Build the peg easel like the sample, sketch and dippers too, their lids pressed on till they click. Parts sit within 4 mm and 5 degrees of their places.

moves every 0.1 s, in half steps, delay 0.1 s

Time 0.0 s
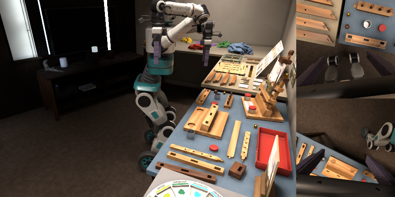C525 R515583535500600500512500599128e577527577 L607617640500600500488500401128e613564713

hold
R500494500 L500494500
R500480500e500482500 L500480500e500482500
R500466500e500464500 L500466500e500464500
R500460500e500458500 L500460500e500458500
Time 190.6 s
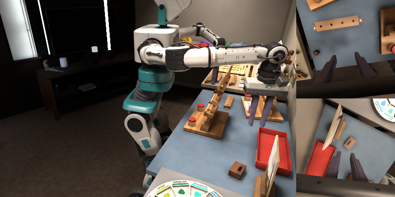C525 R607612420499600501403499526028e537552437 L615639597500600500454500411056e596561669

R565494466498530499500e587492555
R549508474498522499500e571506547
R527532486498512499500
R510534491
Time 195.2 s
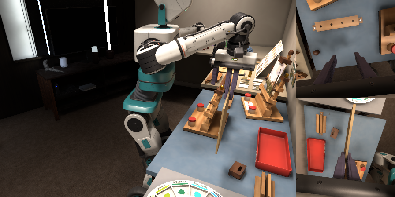C525 R577588439503599511410498544005e507550429 L615639597500600500454500411056e596561669

R509438589503498505500
R517440589503498505500
R519440588e552448523
R521438587503500503500e546436531
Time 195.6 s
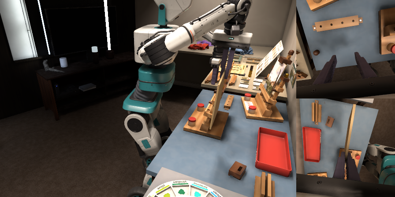C525 R580572461498599513410493543005e517540433 L615639597500600500454500411056e596561669

R521440587503500505500e545436538
R521442587502500506500e545436544
R521444587501498504500e540434549
R520446590501498504500e541442553
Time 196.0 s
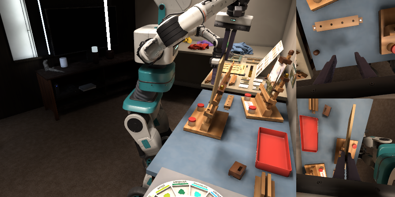C525 R584561478494599514410489543005e527525443 L615639597500600500454500411056e596561669

R523458593502500506500e550454555
R526476597502500506500e552464556
R528502596500500506500e551476553
R529526592500500506500e552488548
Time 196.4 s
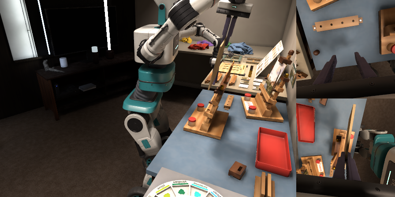C525 R589553499490598515411485543005e538517455 L615639597500600500454500411056e596561669

R530550581500500506500e550498540
R527568571498500507500e549508535
R525580562497500505500e548516531
R525586555497502505500e550528526
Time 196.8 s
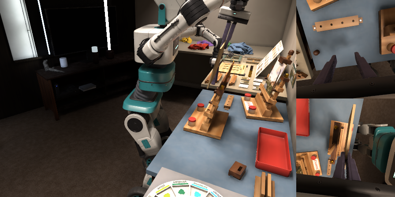C525 R595566517485598513412480543005e549518464 L615639597500600500454500411056e596561669

R523588554497502505500
R524586552497500505500
R526578536497500505500
R530568519e533526522
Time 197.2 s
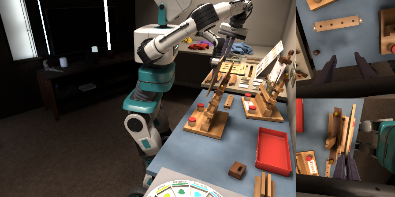C525 R601585529481598511413478544005e561526470 L615639597500600500454500411056e596561669

R528554503
R525538493
R514520492
hold
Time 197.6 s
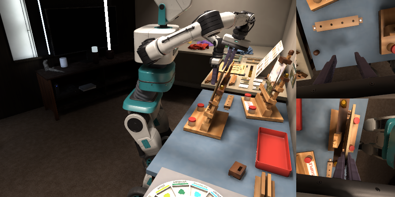C525 R606596529480597511413477544005e564530472 L615639597500600500454500411056e596561669

R500498500498500501500
hold
hold
R500506500
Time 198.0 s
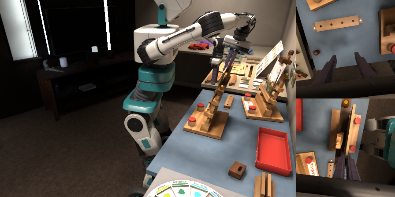C525 R607596529480597510413477545005e564530472 L615639597500600500454500411056e596561669

R498514501
R496518501
R497516503
R499510502
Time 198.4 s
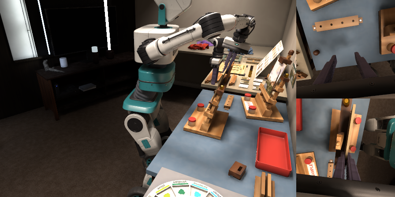C525 R606599529480597510413478544005e565531471 L615639597500600500454500411056e596561669

hold
hold
R500502500500500500515
hold
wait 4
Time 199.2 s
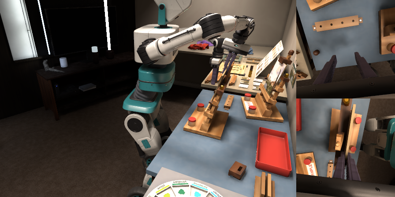C525 R606600530480597510413477544006e565531472 L615639597500600500454500411056e596561669

hold
hold
R501486498
R507464496
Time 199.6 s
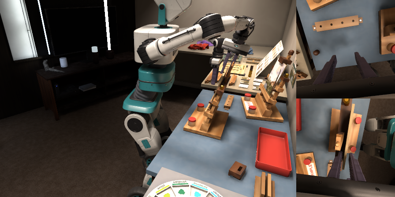C525 R606599529480597510413477544020e565531472 L615639597500600500454500411056e596561669

R511448495e493478512
R509442494e492474515
R489446482500504500500
R457458464499510498500
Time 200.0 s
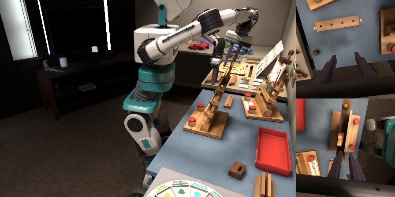C525 R607587527480597510414477545020e562526472 L615639597500600500454500411056e596561669

R433472450499516496500
R420482447499518496500e424482425
R417490444499520498500e418488427
R421496436498520499500e416502427
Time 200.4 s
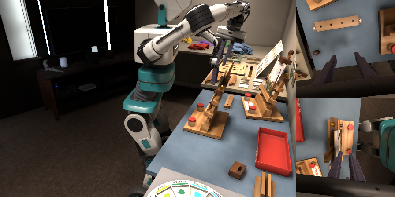C525 R590582516485598512420481557020e546523456 L615639597500600500454500411056e596561669

R437506426498520499500e419516430
R455522415498520499500e428528439
R478538411498518501500e440536448
R501548411498516501500
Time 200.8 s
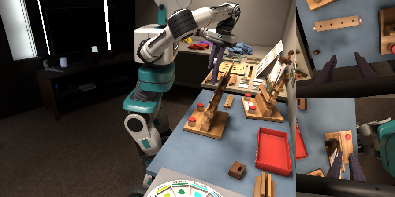C525 R580587498489598513429483568020e530528442 L615639597500600500454500411056e596561669

R519554414498516501500
R527556416496514499500
R530556419496512499500
R532556419498512499500e493526488
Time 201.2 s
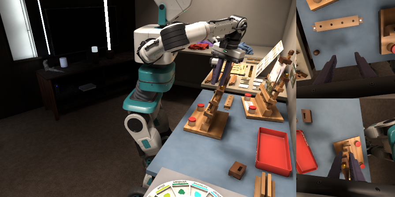C525 R585599479490599513437484576020e525538436 L615639597500600500454500411056e596561669

R532556419498512499500
R532556419496512499500
R528550428496510499500
R520538445498508499500
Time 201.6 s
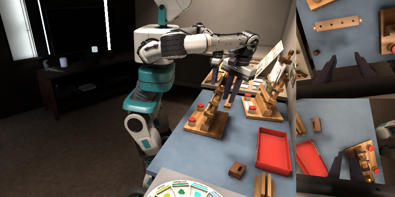C525 R592611462491599512444485581020e525543434 L615639597500600500454500411056e596561669

R514522465498506499500
R507510486
hold
hold
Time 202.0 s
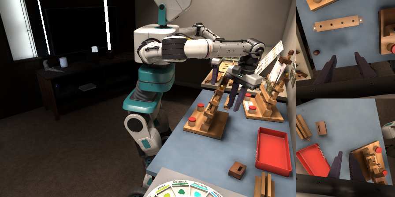C525 R594615457492599512446486583020e526545434 L615639597500600500454500411056e596561669

hold
hold
B500500499
B500500489
B500500472
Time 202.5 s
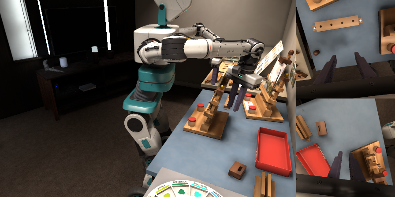C525 R592614456492599511447486584020e524544434 L616639596500600500453500412056e598561668

R498500499 L499500498 B500500456
R497500497 B500500447
L499500498 B500500448
B500500457
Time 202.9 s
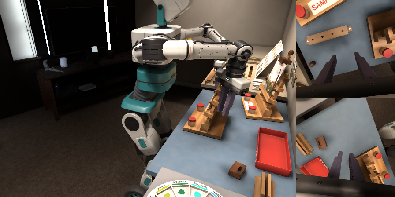C525 R575614445494599513460486591020e504545432 L619639579500600500440500420056e612561653

B500500473
L501500502
R504500503 L502500504
hold
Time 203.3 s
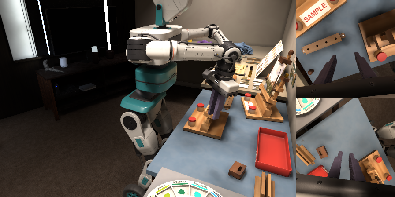C525 R569614442495599513464486592020e497545433 L619639574500600500437500423056e616561648

hold
hold
hold
hold
R515522490502494495540 L496500527
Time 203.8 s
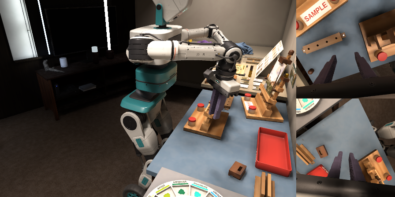C525 R569614442495599513464486592020e498545433 L619639574500600500437500423056e615561649

R530544480503486487540 L490500556
R542560472503480483540 L488500578
R548570467503476480540 L485500586
R552576465505476479540 L486502574
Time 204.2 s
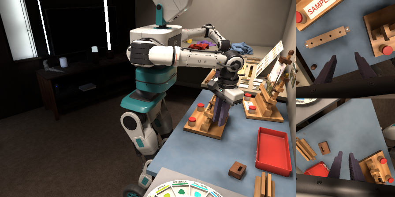C525 R576625437502599515453488587030e501551432 L617639587500600500437500422056e606563664

R553576464504476478528e526534498 L490502552
R553576464504476478500e530536501 L496500527
R552576465504476478500e537544502
R551576468504476478500 L500500500
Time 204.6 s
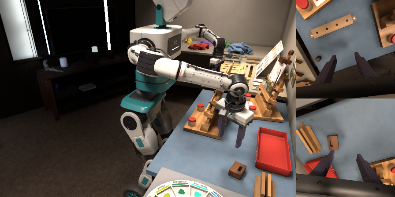C525 R589644428516596522434494575069e508559432 L615639597500600500437500423056e600564670

R546572472503480480500
R530562480502488486500
R515548490501494493500
R505526497
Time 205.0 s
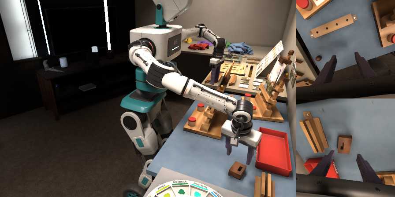C525 R595657424522594526426499567069e515570434 L615640597500600500437500423056e600563670

hold
hold
hold
R501518497
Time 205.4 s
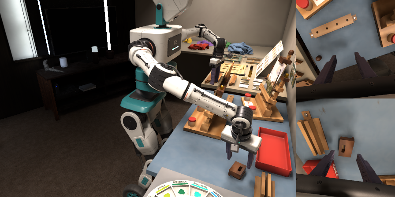C525 R596659424523594526426500567069e515570434 L615639597500600500437500423056e600563670

R501534497499500498500
R502538499
R499534498
R500530500
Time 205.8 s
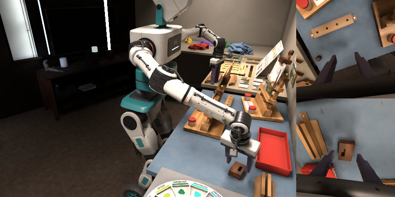C525 R596666423523594525426500567069e517574435 L615639597500600500437500423056e600563670

R500526500e513504504
R500516500e508500503
R499504498498500501500e500502500
R498500501
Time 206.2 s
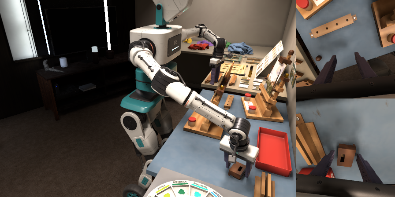C525 R596670423523594525426501567069e518576435 L615640597500600500437500423056e600564670

R500498500500500500460
R500500500500500500460
R500500500500500500460
hold
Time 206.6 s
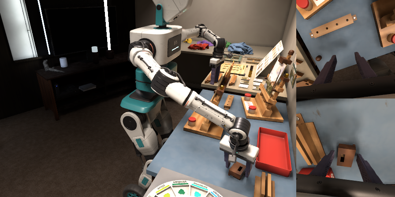C525 R596670423523594525426501567051e518576435 L615639597500600500437500423056e600564670

R500500500500500500460
R500500500500500500490
R500496500500500500490
R501474502500500500490
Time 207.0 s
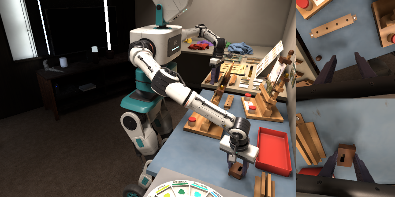C525 R596670423523594525426500567046e518575435 L615639597500600500437500423056e600564670

R502448504502498499500
R502430517506498499500
R502422535511496499500e487462491
R502418553515494499500
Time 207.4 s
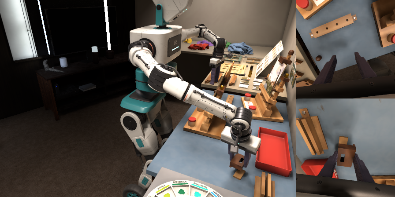C525 R596656427523593529424499566046e514568433 L615639597500600500437500423056e600564670

R504416565518492500500
R501416564514492502500
R499414561509494504500
R498412557504494504500e496460500
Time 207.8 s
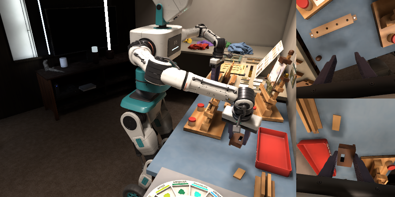C525 R597634443520590539421491561046e511562433 L615639597500600500437500423056e600564670

R499412556504494504500e497456504
R498412555503494505500
R498412555503494505500
R498410555502494504500
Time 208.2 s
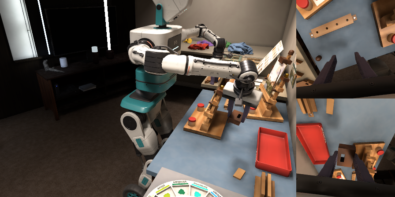C525 R596617453516590541419488558046e511553433 L615640597500600500437500423056e600564670

R497412555502494504500e510460511
R497412555503494505500e513460513
R498412555503494505500e517460516
R499412556502492504500e521460519
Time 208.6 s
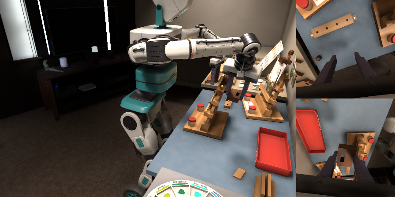C525 R596597466511590543417485554046e514544436 L615639597500600500437500423056e600564670

R499412556502492504500e524460521
R502418562501494506500
R508426570501494506500
R517440579498494505500
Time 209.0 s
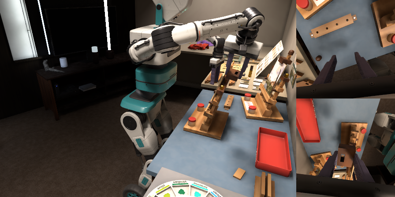C525 R597579480505590544415481549046e520535442 L615639597500600500437500423056e600564670

R525452586497494504500e549464544
R532466589497494504500e555466551
R535476592497496504500e558474556
R538486593497496504500e560480561
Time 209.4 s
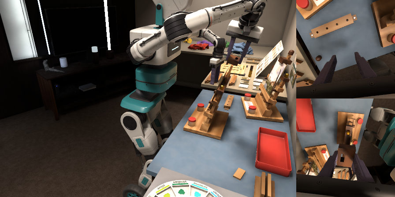C525 R603571499500591541414479546046e533528453 L615640597500600500437500423056e600564670

R535494587497496504500e555486560
R521514563
R506530535498498501500
R499522512
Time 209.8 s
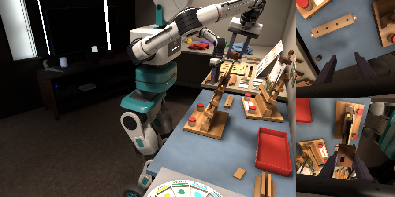C525 R608573514497592539413478544046e541527462 L615639597500600500437500423056e600564670

R499508503
hold
hold
R500514500503502501500
R498526501504502503500
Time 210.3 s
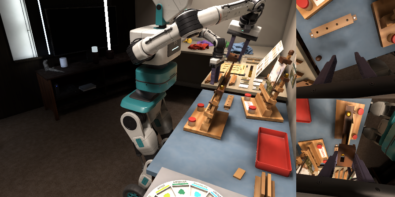C525 R608574514497592539413478544046e541528461 L615639597500600500437500423056e600564670

R496528502
R495526503
R493532504e495506489
R493536504e495506489
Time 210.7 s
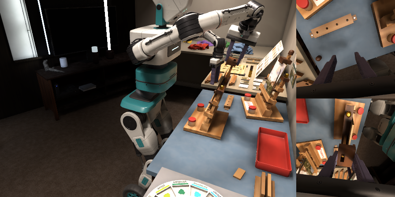C525 R607581515496591541414477545046e541531459 L615639597500600500437500423056e600564670

R493538504e495510489
R493536504
R493528504
R494518501
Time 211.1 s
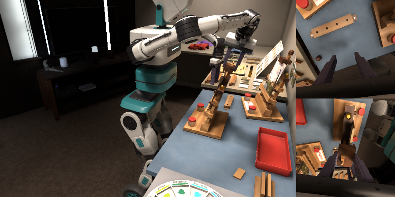C525 R605589516496591541414477545046e540533456 L615640597500600500437500423056e600564670

R498508501
hold
hold
hold
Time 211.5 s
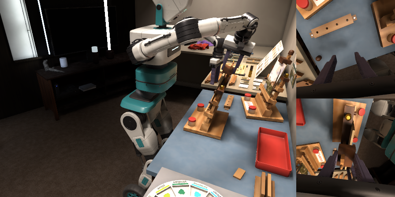C525 R605591516496591541414477545046e540534456 L615639597500600500437500423056e600564670

R500500500500500500515
hold
hold
hold
R501496497 L503502501500498500492
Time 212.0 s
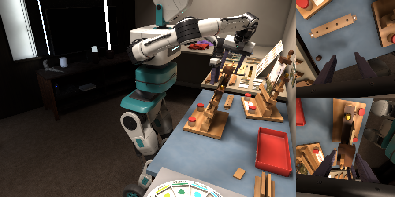C525 R605591516496591541414477545061e540534456 L615639597500600500437500423056e600564670

R503474492 L512504505500490496500
R507450487 L521508510501482493500
R508434485 L529512512500474491500
R504434478e497472515 L534514514500468487500
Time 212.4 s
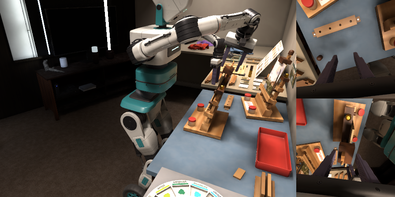C525 R606583514496591541414477545061e540531458 L619641598503600500445502417048e599564671

R480458461495500498500 L537514515500468487500
R453490443490498498500 L537514515500468487500
R434516432487498500500 L535514516500466487500
R429530431486500498500e429502448 L532514515500466487500
